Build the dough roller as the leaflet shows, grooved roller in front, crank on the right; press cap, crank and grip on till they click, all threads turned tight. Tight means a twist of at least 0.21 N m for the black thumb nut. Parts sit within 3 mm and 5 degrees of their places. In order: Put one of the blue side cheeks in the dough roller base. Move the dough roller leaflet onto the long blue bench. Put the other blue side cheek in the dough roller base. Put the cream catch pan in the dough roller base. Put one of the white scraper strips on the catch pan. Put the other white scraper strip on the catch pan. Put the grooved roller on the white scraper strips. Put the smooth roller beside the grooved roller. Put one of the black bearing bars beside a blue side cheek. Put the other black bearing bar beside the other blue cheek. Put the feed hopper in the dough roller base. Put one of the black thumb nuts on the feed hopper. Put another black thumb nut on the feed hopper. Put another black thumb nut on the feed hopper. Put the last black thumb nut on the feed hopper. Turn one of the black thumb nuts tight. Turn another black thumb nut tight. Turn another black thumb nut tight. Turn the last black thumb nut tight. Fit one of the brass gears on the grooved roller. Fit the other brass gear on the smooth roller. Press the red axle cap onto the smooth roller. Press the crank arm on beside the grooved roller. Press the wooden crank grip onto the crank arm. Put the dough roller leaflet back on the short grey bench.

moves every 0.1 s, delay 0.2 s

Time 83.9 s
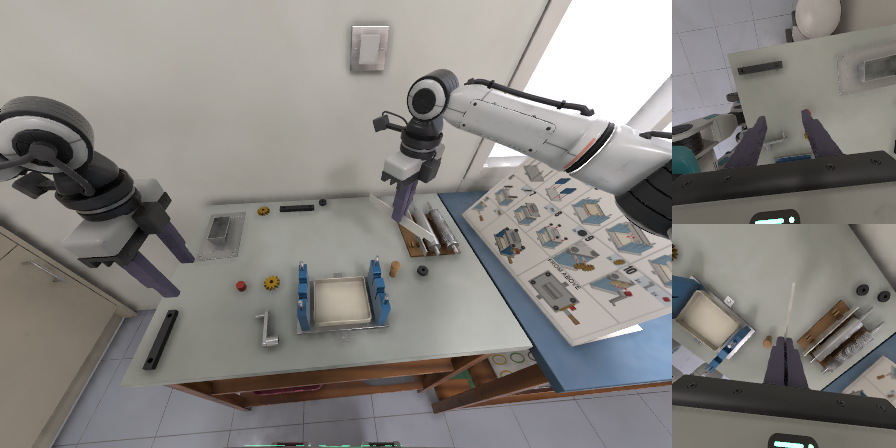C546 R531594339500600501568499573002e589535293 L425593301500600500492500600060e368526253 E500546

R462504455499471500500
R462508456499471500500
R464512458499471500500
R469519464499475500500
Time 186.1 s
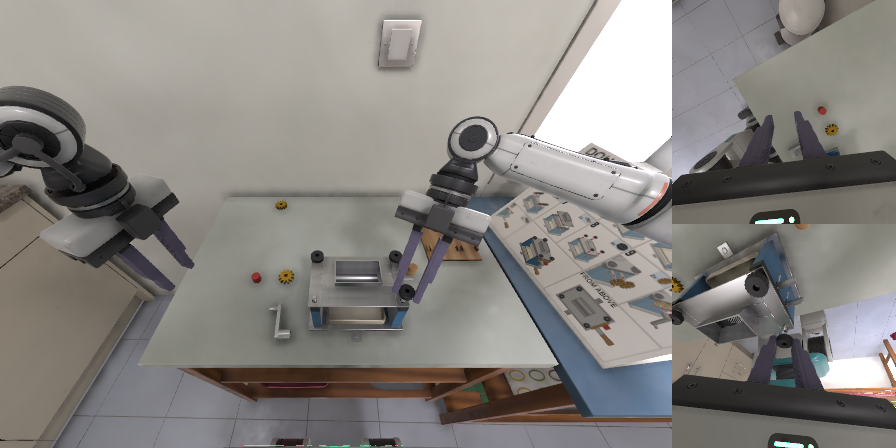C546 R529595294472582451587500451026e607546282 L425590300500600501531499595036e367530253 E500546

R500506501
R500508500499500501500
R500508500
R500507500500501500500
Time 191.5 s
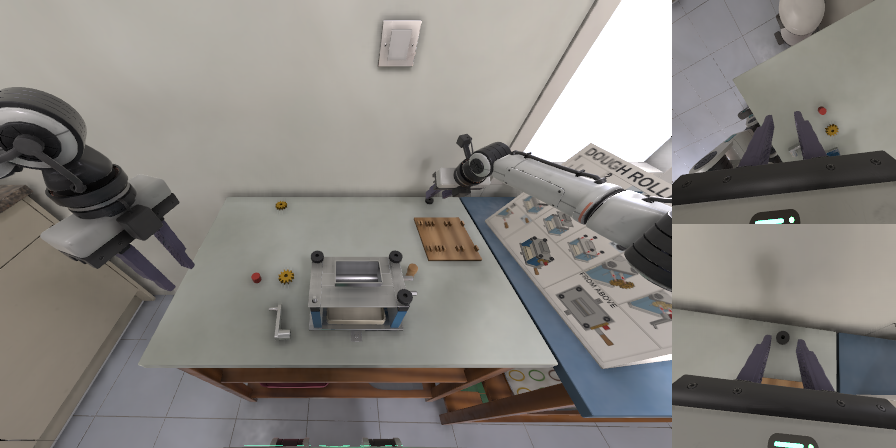C546 R580619396500582557600500500043e600552285 L425591300500600501531499595036e367530253 E500546

R498512509
R499519514
R499522516
R499517513
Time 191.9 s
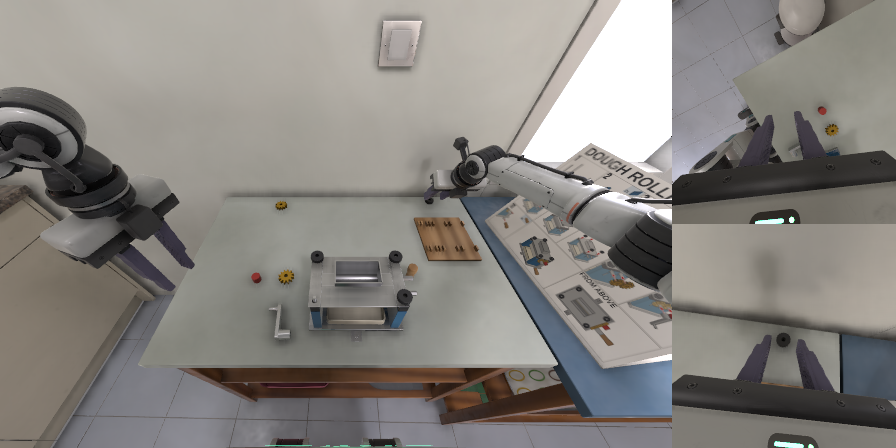C546 R580624399500582557600500501043e595554288 L425591300500600501531499595036e367530253 E500546

R500510507
R501504503
hold
hold
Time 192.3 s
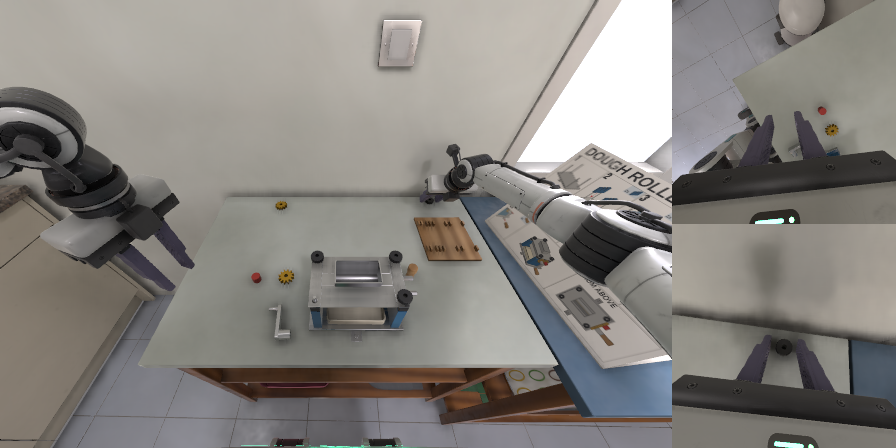C546 R580629403500582557600500501043e587557291 L425591300500600501531499595036e367530253 E500546

hold
R500500500500500500460
R500500500500500500460
R500500500500500500460
hold
R500500500500500500473
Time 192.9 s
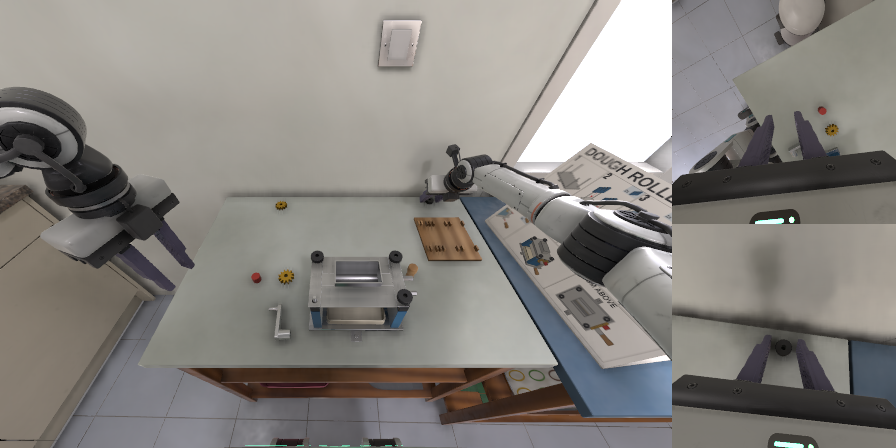C546 R580629403500582557600500500027e586557291 L425591300500600501531499595036e367530253 E500546

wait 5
R499494499500499499500
R497485497499497498500
R492472491496491496500
R486462484493485494500
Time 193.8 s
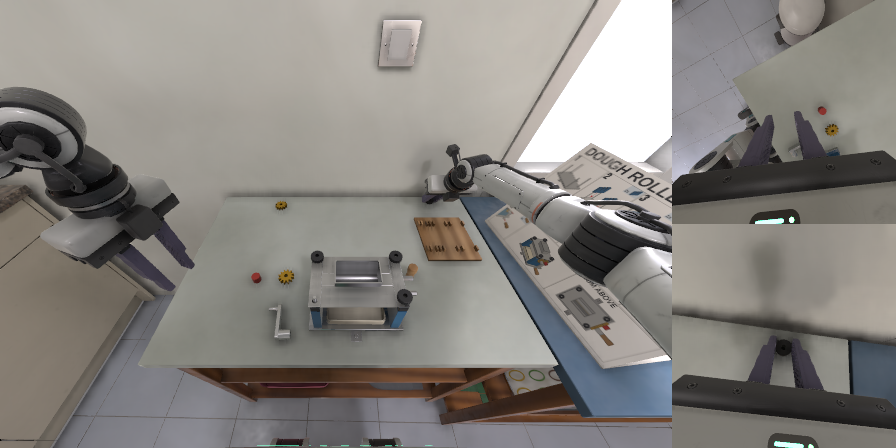C546 R579627403500582557600499502026e588556291 L425591300500600500531499595036e367530253 E500546

R481454478490480492500
R478452473488475491500e506468502
R474454470488472491500
R472457467489471492500
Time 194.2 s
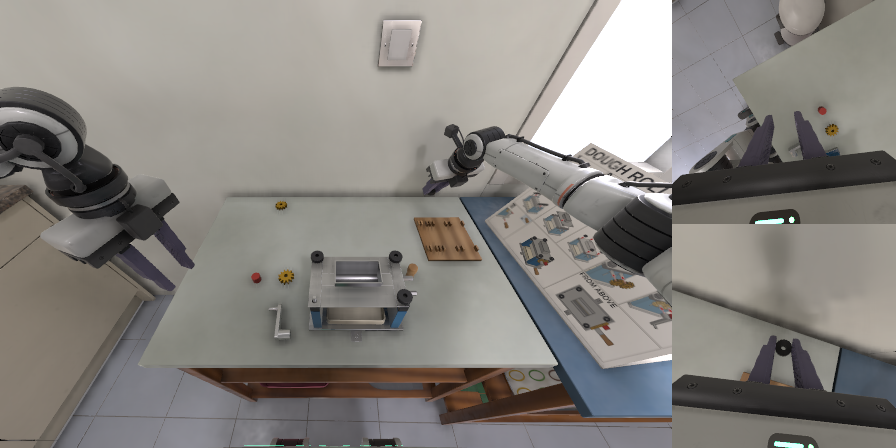C546 R573610395496588547596490527026e594544290 L425591300500600500531500595036e367530253 E500546

R469461464489471494500
R466466461489471495500
R462473458490470496500
R460479455490470497500
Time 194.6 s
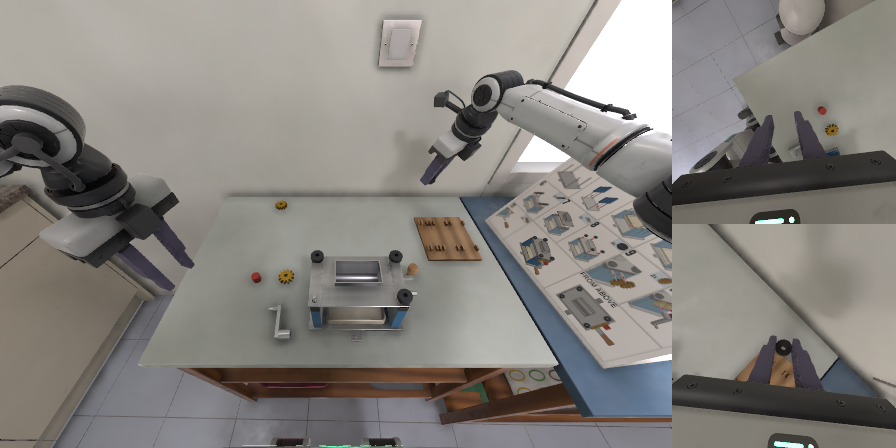C546 R560591380490595529574488567026e594535291 L425590301500600501531499595036e367530253 E500546

R459486453490470499500e496491501
R458491452491469501500
R457495451491469502500
R457498451491469503500
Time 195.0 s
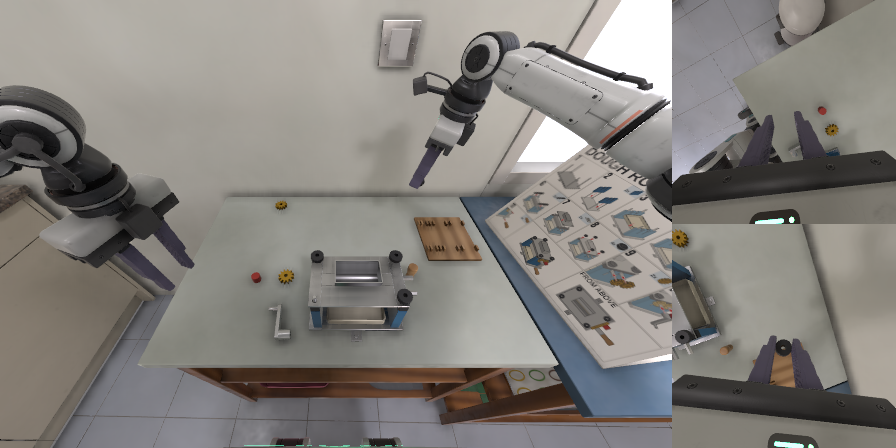C546 R543583360484598510536496593026e593531291 L425591301500600500531499595036e367530253 E500546

R457499452492470505500
R457500452493470506500
R457502451493470508500e489507505
R458503452493471509500
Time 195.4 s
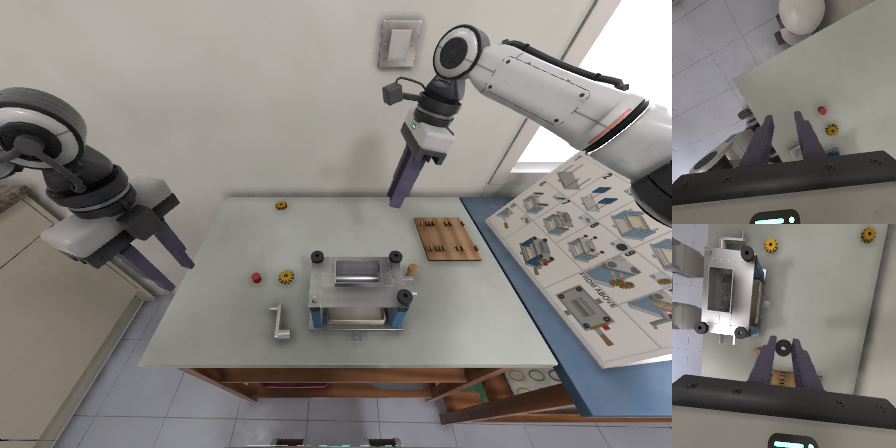C546 R524582339479597490490508599026e589534293 L425591300500600500531500595036e367530253 E500546

R458504452494471510500
R459507453494472511500
R459510454494473513500
R461513455494474514500e482520504
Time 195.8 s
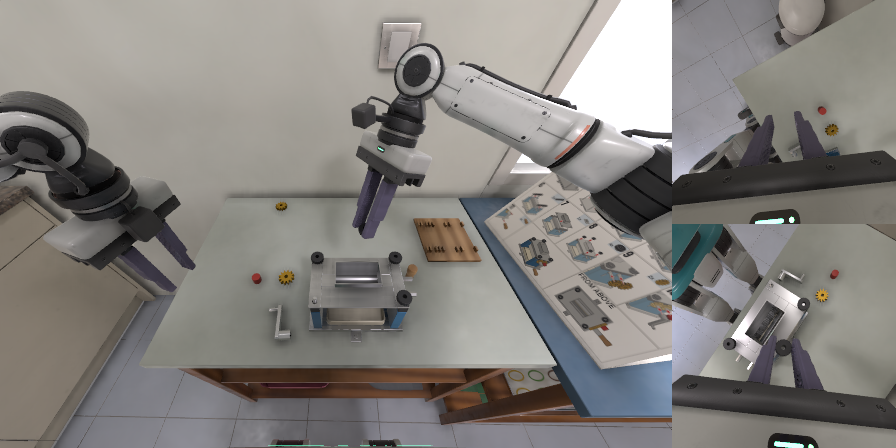C546 R506584317475592471446512583026e582541296 L425591301500600501531499595036e367530253 E500546

R466517461496477513500e484522502
R472520468497482511500e486524500
R482518480498489508500
R492513491499495504500
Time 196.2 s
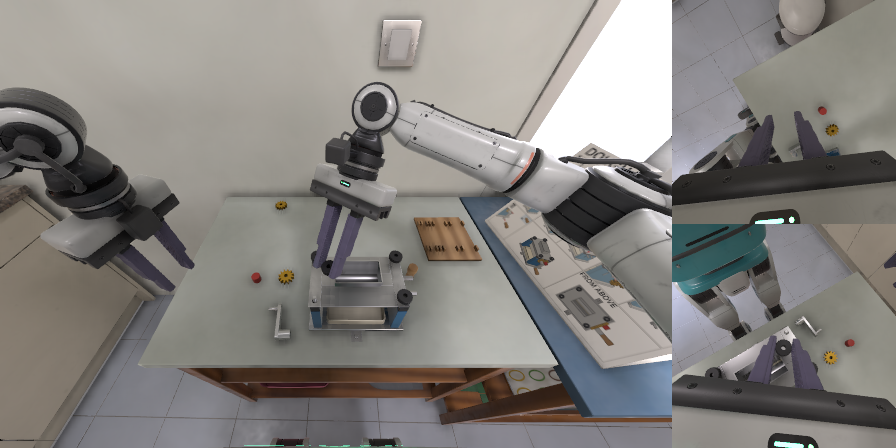C546 R490590298472584454417503556026e574549297 L425590300500600501531499595036e367530253 E500546

R498507497
R499502499500500500500
R500500501
hold
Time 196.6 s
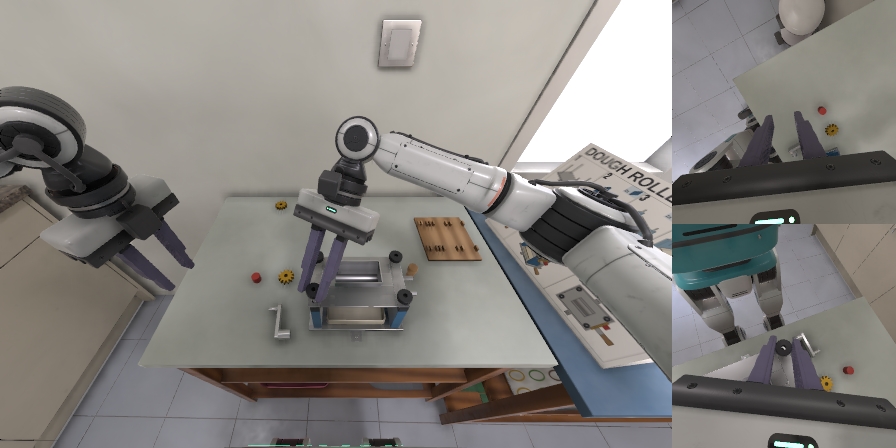C546 R486595294471582451413500550026e573553297 L425590300500600501531499595036e367530253 E500546

hold
R501503500
R501506500499499500500
R501508500
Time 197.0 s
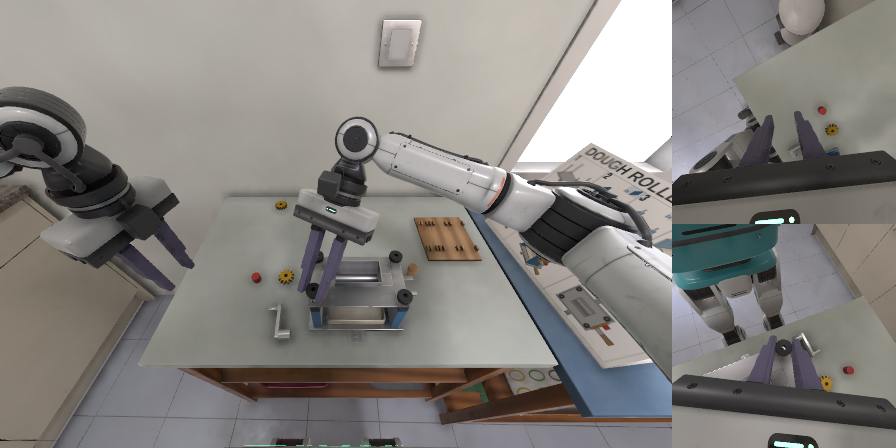C546 R486595294471582451413500550026e573553297 L425590300500600501531499595036e367530253 E500546

R501509500
R500508500
R500508500
hold
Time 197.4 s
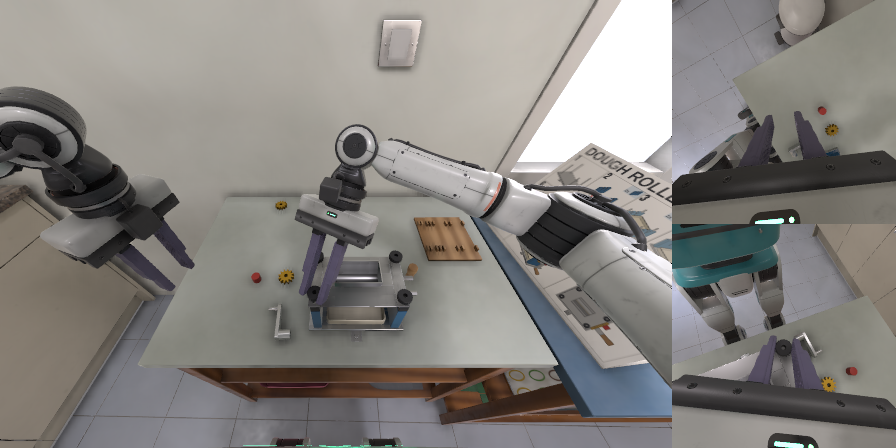C546 R487598294471581449413500549026e573554296 L425590301500600501531499595036e367530253 E500546

hold
R500507500
R500505500
R500502500
R500499500
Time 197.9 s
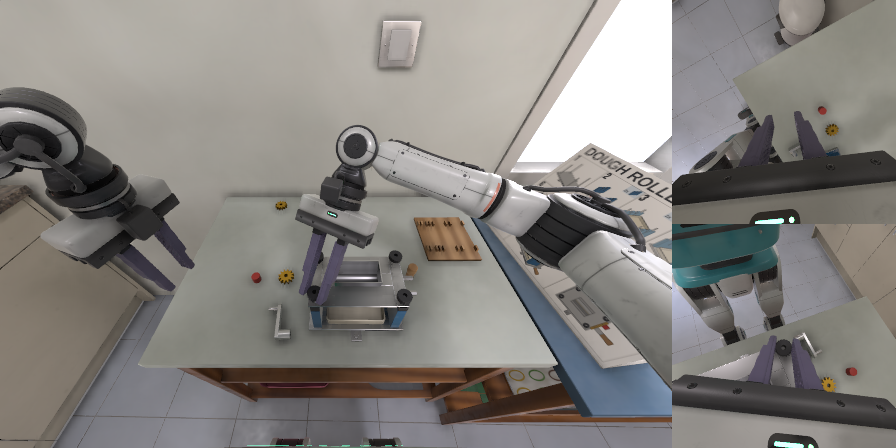C546 R487598294471581449413500549026e573555296 L425591301500600501531499595036e367530253 E500546

R500497500
R500495499
hold
hold
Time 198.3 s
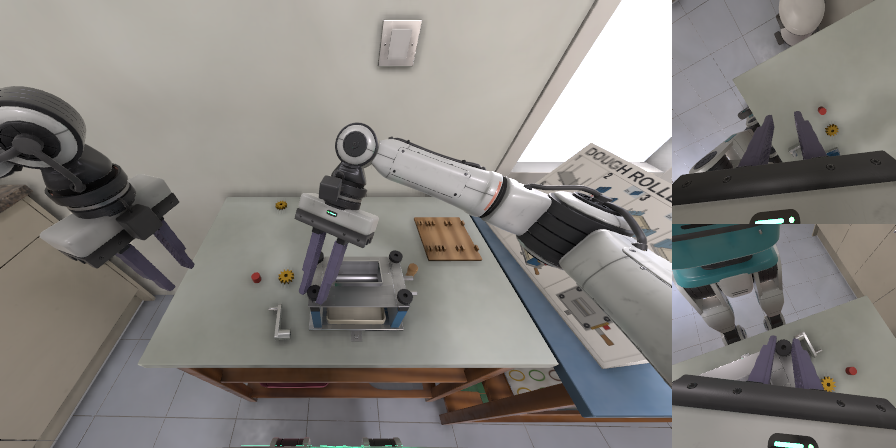C546 R487596294472582450413500549026e573554296 L425590300500600501531499595036e367530253 E500546

hold
R500502501
R500503501500501499500
R500505500
R500506500
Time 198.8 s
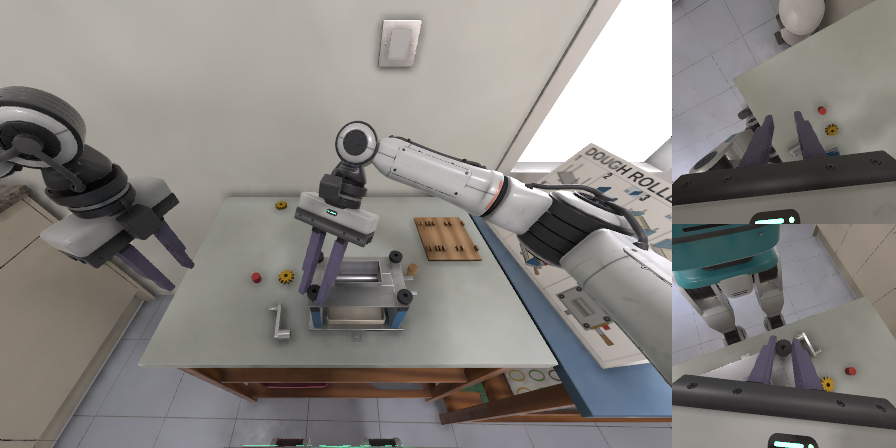C546 R487597294472582450413500549026e573554296 L425590301500600501531499595036e367530253 E500546

R500506500
R500507500
hold
hold
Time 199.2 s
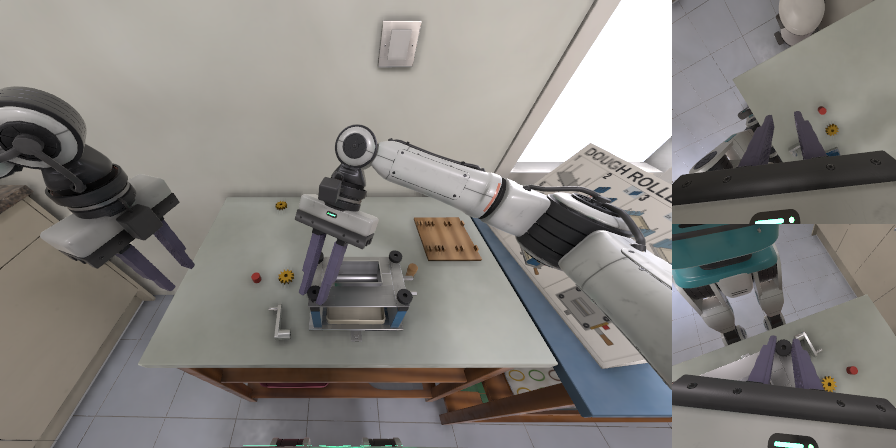C546 R487598295472582450413500549026e572555296 L425590301500600501531499595036e367530253 E500546

hold
R500506500
R500505500
R500503501
R500501501
R500500501
R500499501
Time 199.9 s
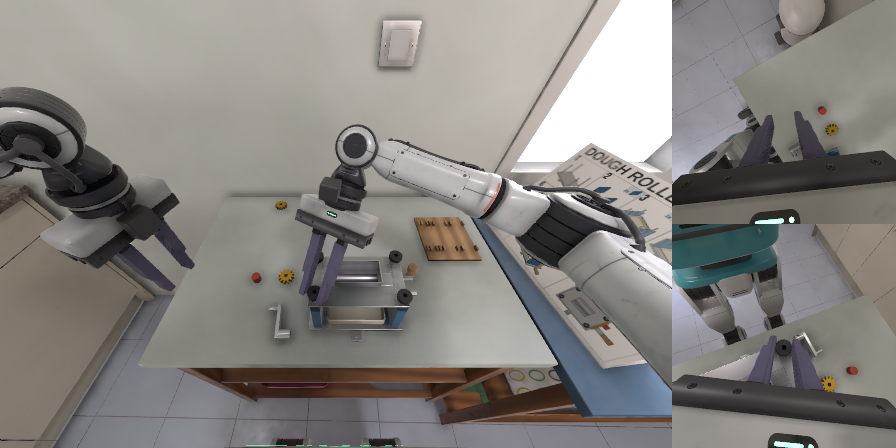C546 R487598294472582450413501549026e572554296 L425590301500600501531499595036e367530253 E500546

hold
R500502500
R500505500
R500506500
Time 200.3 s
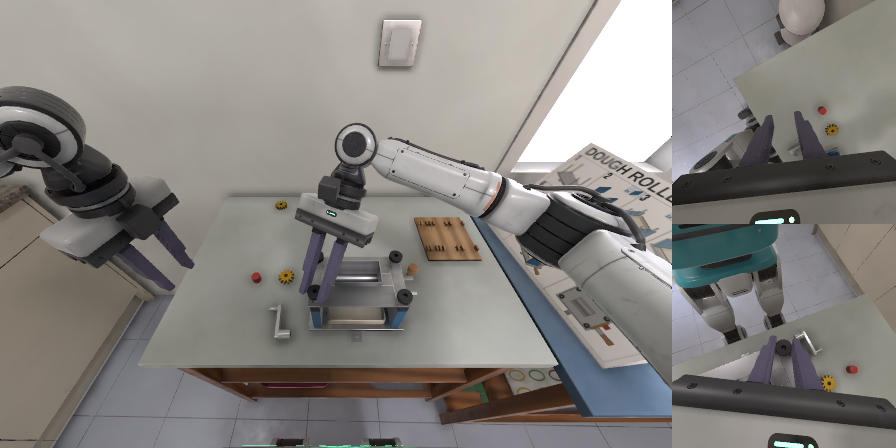C546 R487597295472582450413501550026e572554296 L425590300500600501531499595036e367530253 E500546

R500507500
hold
hold
hold
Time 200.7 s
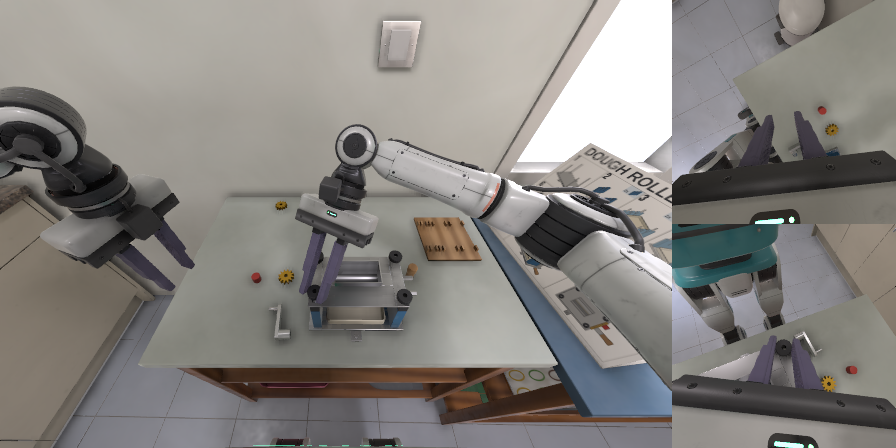C546 R487598295472581449413500549026e572555296 L425591301500600501531499595036e367530253 E500546

R500506500
R500505499
R500503499
R500501498
R500500498
R500499498e502497500
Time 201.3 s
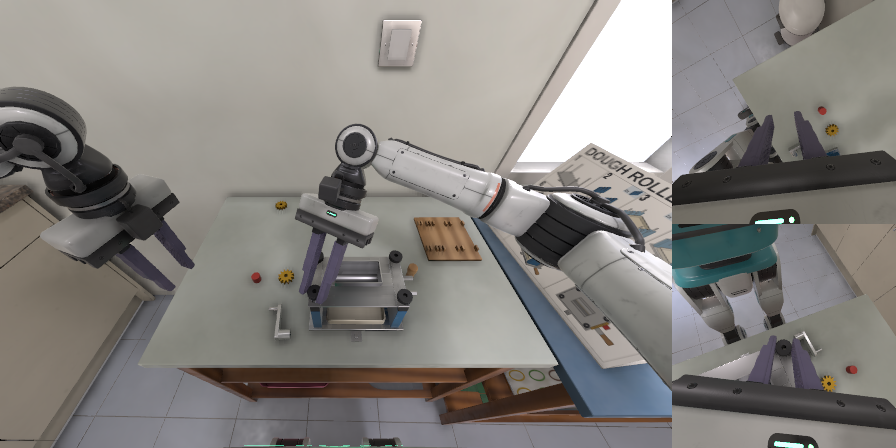C546 R487598294472582450413501550026e572555296 L425590300500600501531499595036e367530253 E500546

Re502497500
R500502500
R500505500
R500506500
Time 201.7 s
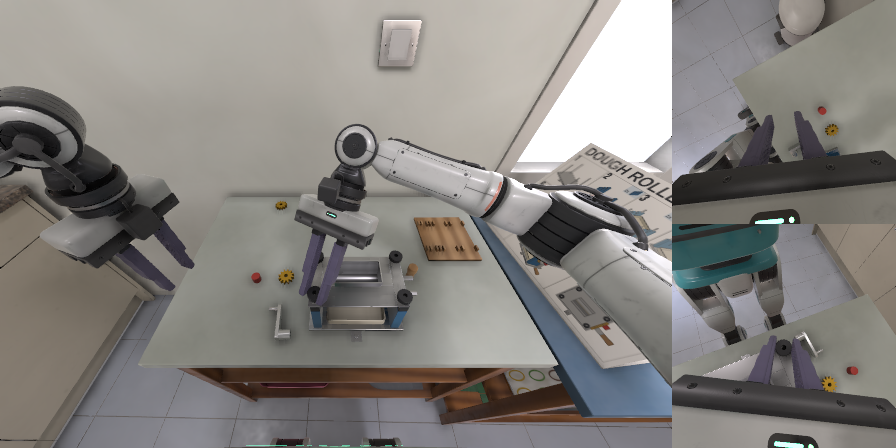C546 R487598294472582450413501550026e573554296 L425590301500600501531499595036e367530253 E500546

R501505500
R501502500
hold
hold
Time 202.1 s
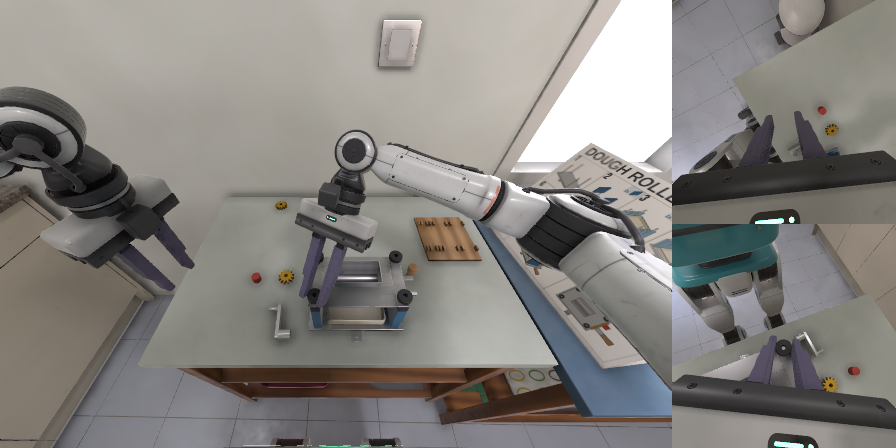C546 R487599294472582450413501550026e573555296 L425591300500600501531499595036e367530253 E500546

R500500500500500500510
hold
hold
hold
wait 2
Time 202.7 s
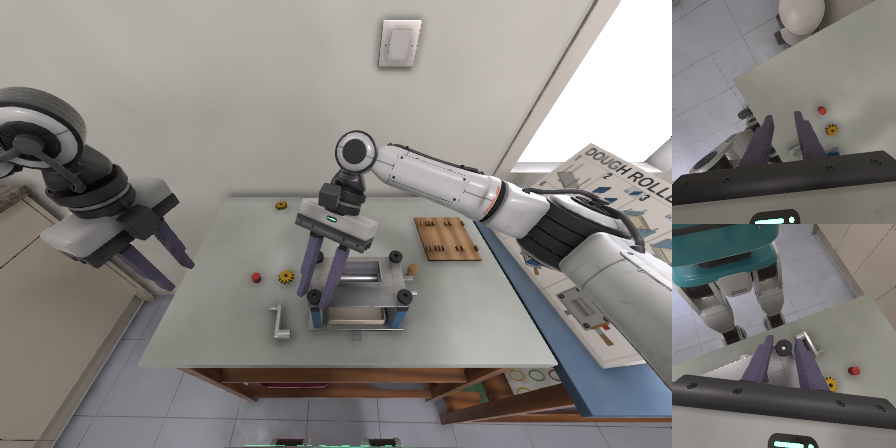C546 R487599294472582450413501550036e573555296 L425591300500600501531499595036e367530253 E500546

R501499501
R502495504
R503490507
R504487507
R504488507
R503493505
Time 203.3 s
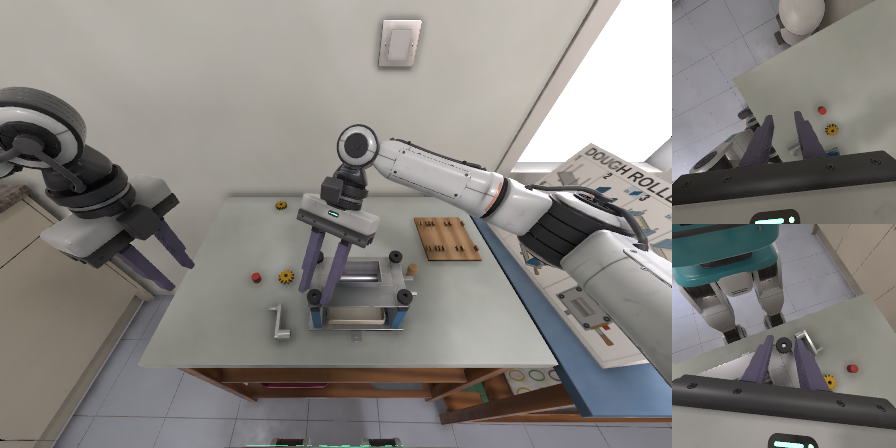C546 R488596296472582450413500550036e573553296 L425591300500600501531499595036e367530253 E500546

hold
hold
R503496501502497501500 L505500499500494500500
R507490504506493502500 L511500499500485500500
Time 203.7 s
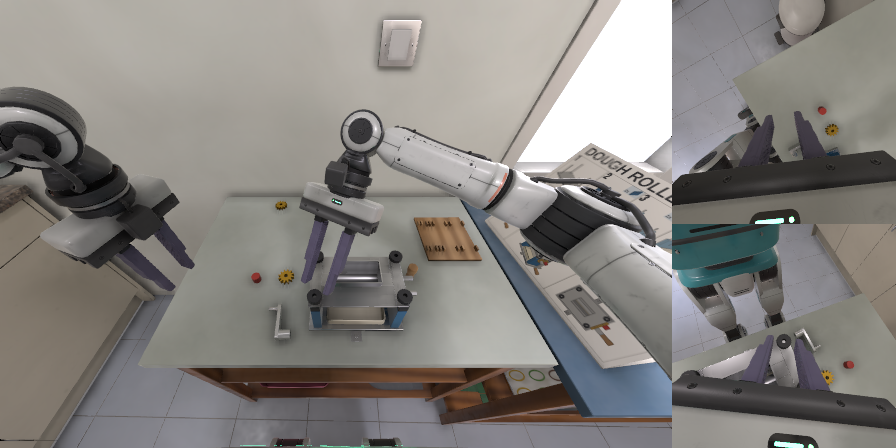C546 R489594298472582450413500550036e573552297 L425591300500600501531499595036e367530253 E500546

R515483509511486504500 L520501499500474500500
R523478513516478506500e512481500 L527501498500464500500
R532479516519472506500e515479499 L531501497500458500500
R538483518520468505500e522473496 L533501496500456500500
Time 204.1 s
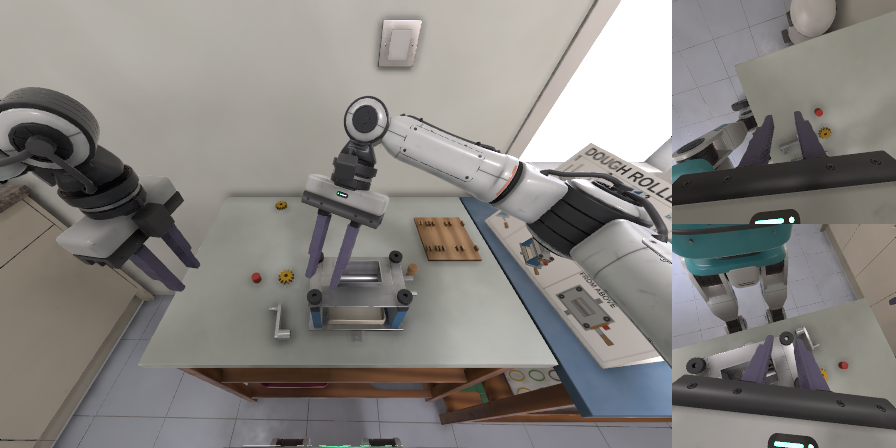C546 R494588300475587456406491534036e576546297 L432591300500600501501499600036e371529259 E500546

R540492520520466503500e526474493 L533502496500455500500
R542500520519466502500e526479491 L533502497500455500500
R542508520517465500500e527489489 L533501497500455500500
R539515519516465498500e524498489 L533501497500455499500
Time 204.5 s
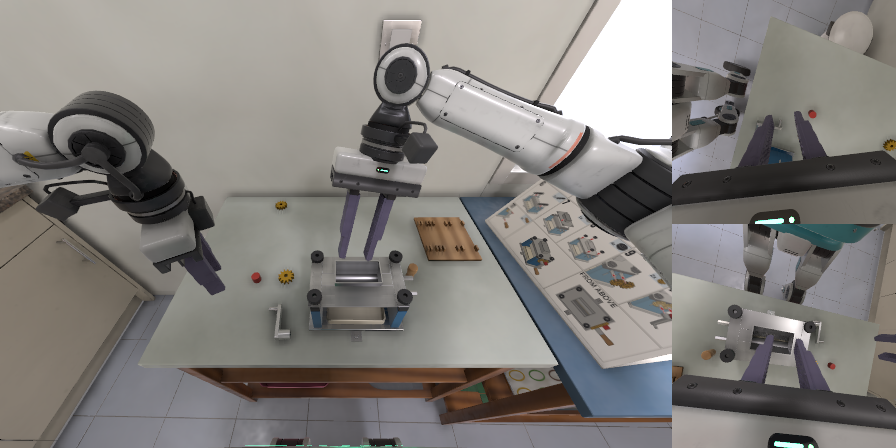C546 R510582309486596475404481481036e587536294 L446591299499600500438499579036e379525271 E500546

R533523516514467497500e519506491 L532502497500455499500
R525525513512472496500e517507492 L532502497500455500500
R516521509508481497500 L533501497500455500500e528489519
R509514505504489498500 L533501497500455500500e528488517
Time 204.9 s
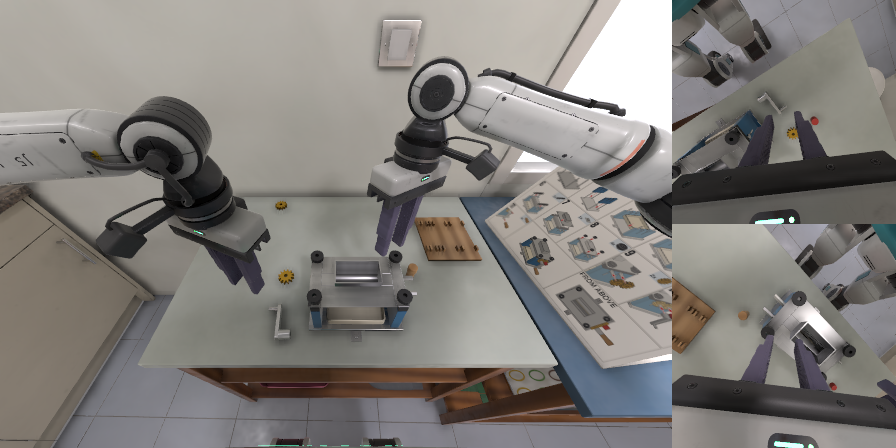C546 R526590317497600494426493433036e597537290 L461592297499600500402499521036e391522281 E500546

R503507502 L533502498501455500500
R500502500501499499500 L532503497501455500500
L531503497500458499500
L528505497500463499500
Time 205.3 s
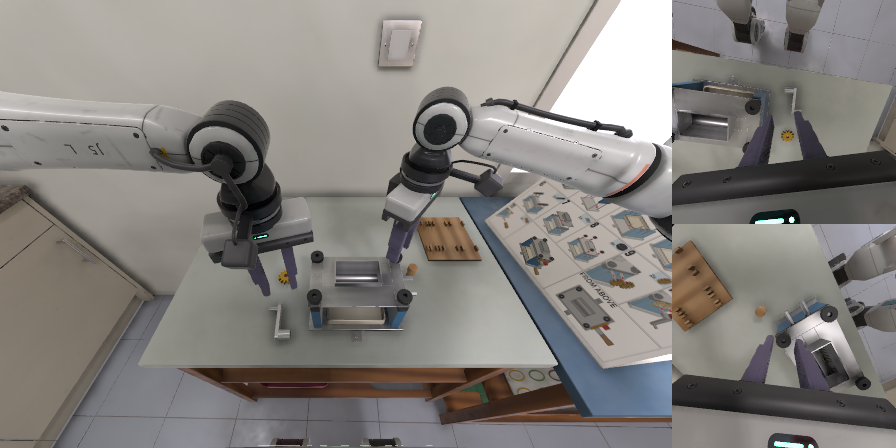C546 R530595319500600499436499423036e598538289 L476593296499600500411499454036e404518288 E500546

L520506498500474500500
L512505499500485500500
L505503499500494499500
hold
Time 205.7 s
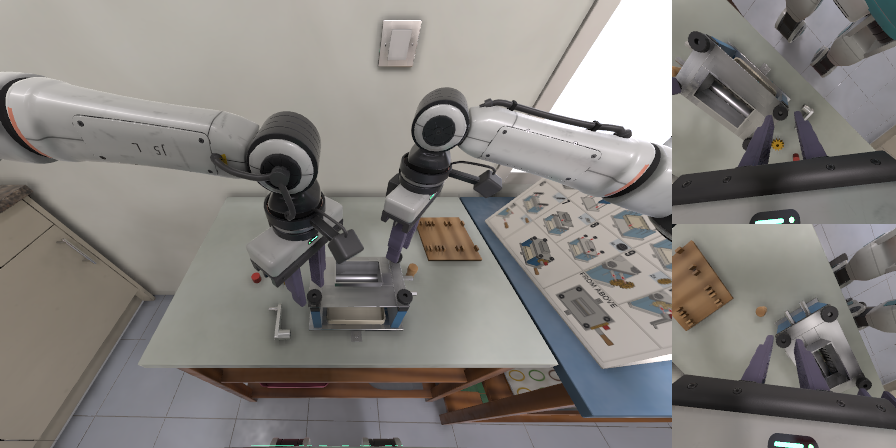C546 R530595319500600500437500423036e598538289 L486595295499600499443499418036e413517292 E500546

hold
L500499500500500500500
R500501500 L500500500
R500503500 L500502501
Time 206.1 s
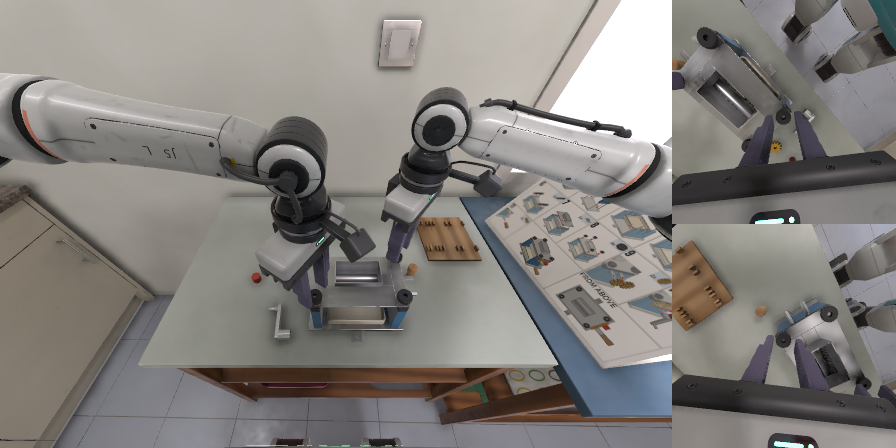C546 R530595319500600500436500423036e598538289 L487595295500600499445499416036e413517292 E500546

R500506500 L500506501501500500500
R501510500500501500500 L500509500
R501512501 L500511500
R500510501 L500510500
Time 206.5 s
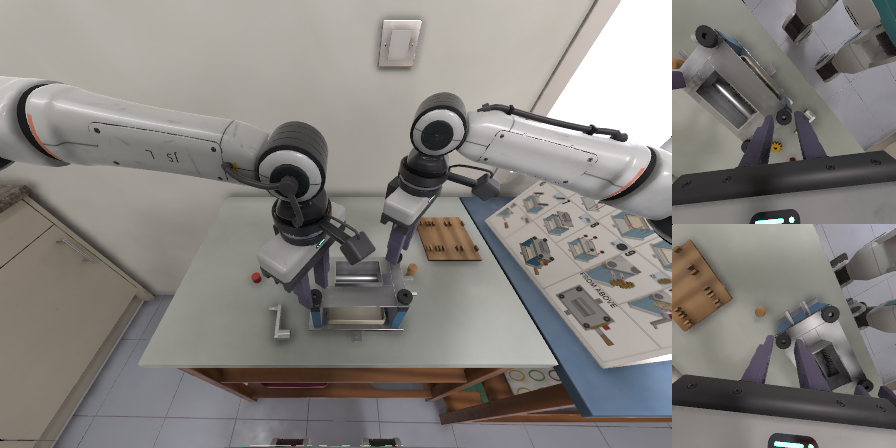C546 R530598319500600500436500423036e598539289 L487598295500600500445500416036e413518292 E500546

R500508500 L500507500
L500504500
R500501500500500500464 L500501500500500500464
hold
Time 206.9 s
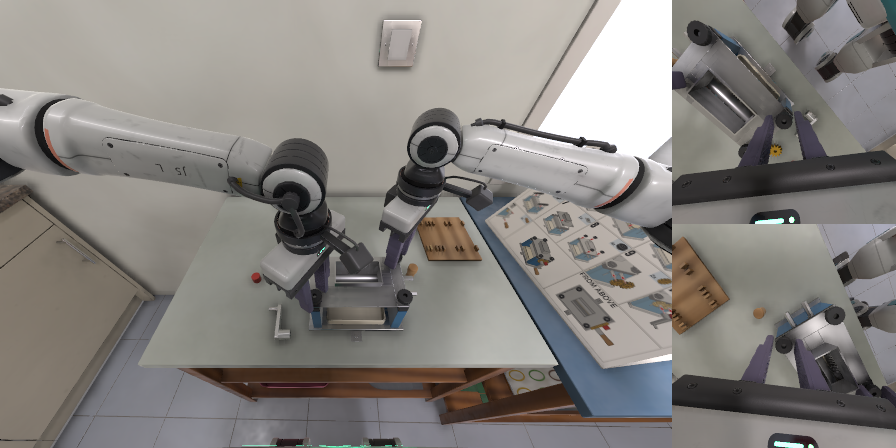C546 R530602319500600500436500423036e598541288 L487601295500600500445500416036e414520293 E500546

hold
hold
hold
hold
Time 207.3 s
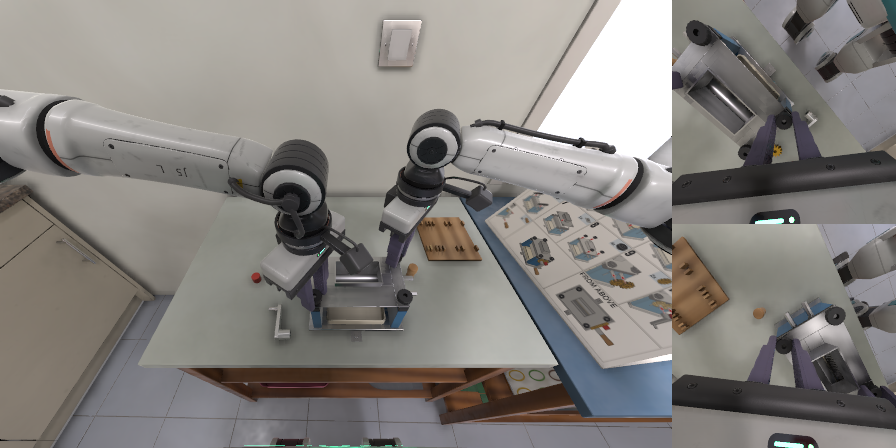C546 R530602319500600500436500423027e598541288 L487601295500600500445500416027e414520293 E500546

R500500500500504500500 L500500500500504500500
R500500500500525501500 L500500500500525500500
R500500500500547501500 L500500500500547500500e498501500
R500500500500556500500 L500500500501556500500
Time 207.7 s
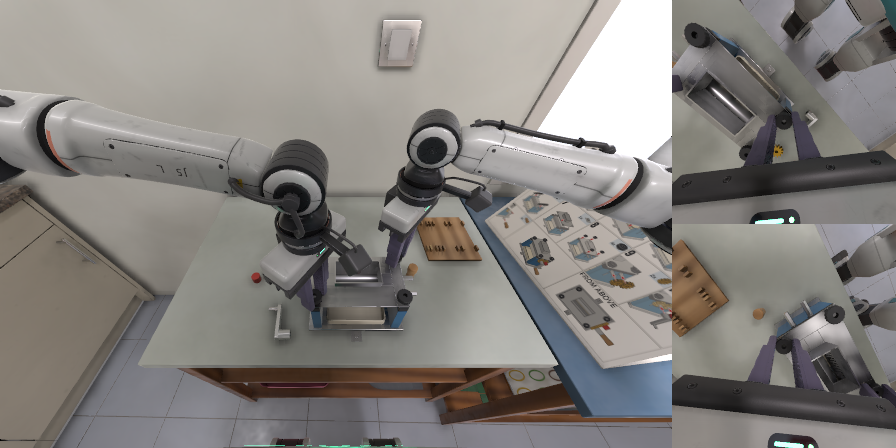C546 R530602319500600500424500435027e598541288 L487601295500600500432500427027e414521293 E500546

R500500500500557500500 L500500500501557500500
R500500500500558500500 L500500500500558500500
R500500500500558500500e500500500 L500500501501558501500
R500500501500558500500 L500500501501558501500
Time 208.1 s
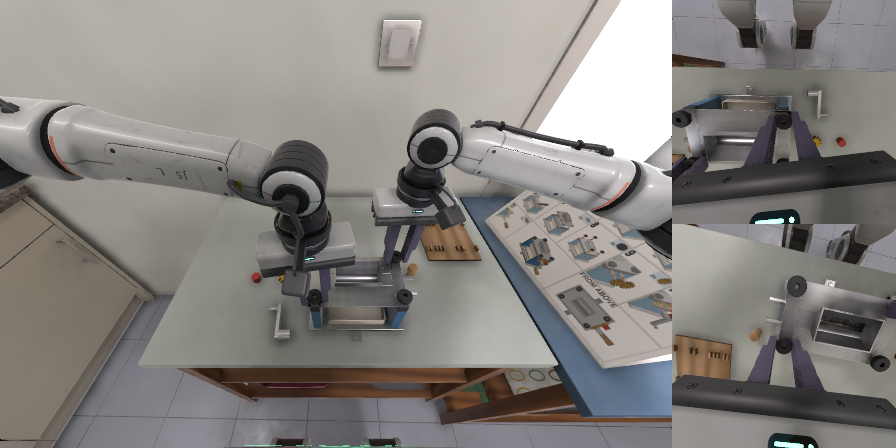C546 R530602319500600500401500517027e598543288 L487601295500600500400500505027e413522293 E500546

R500500500500558500500 L500500501501558501500
R501499500500558500500 L500500501501558501500
R501499500500558500500e500500500 L500500501501558501500
R501499500500558500500 L500500501501558501500
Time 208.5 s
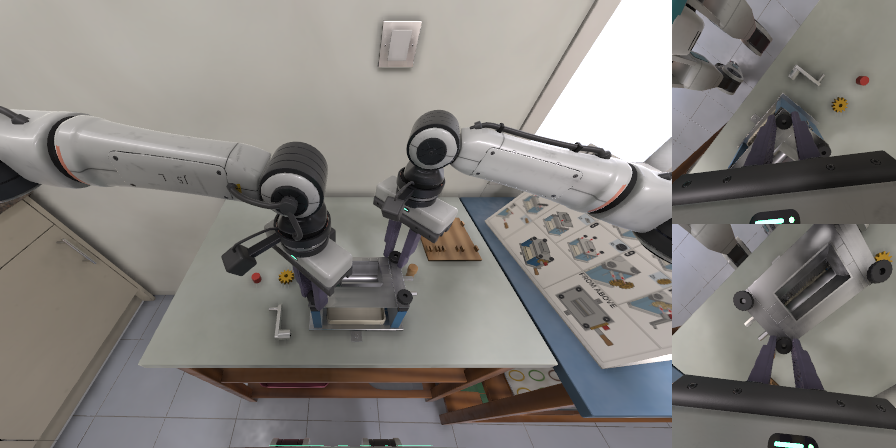C546 R530602319500600500451500587027e598544288 L487601295500600501441499581027e413525293 E500546

R501499500500558500500 L501500501501558501500e500499500
R501499500500558500500e500499500 L501500500502558501500
R501499500500558500500 L501500500502558501500
R501499500500558500500 L501500500501558500500
